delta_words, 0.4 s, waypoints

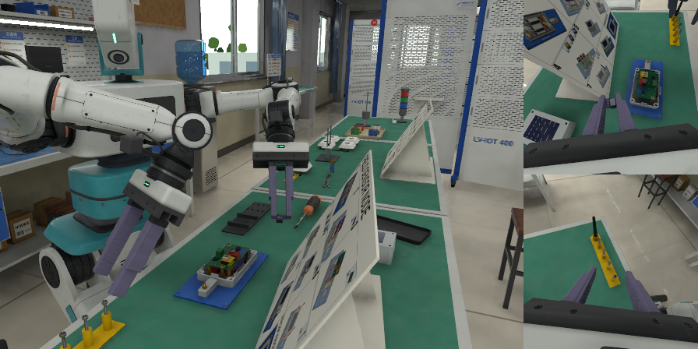R -231 324 518, -46 81 -36, -63 0 78, 64. L 45 321 772, -1 74 -67, -100 1 2, 21. Base. Camera 427, 0 29 96, 100 -1 0

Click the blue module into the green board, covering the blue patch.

R down 1 L left 85 down 18 near 40 cw 19 tipleft 1 close 21
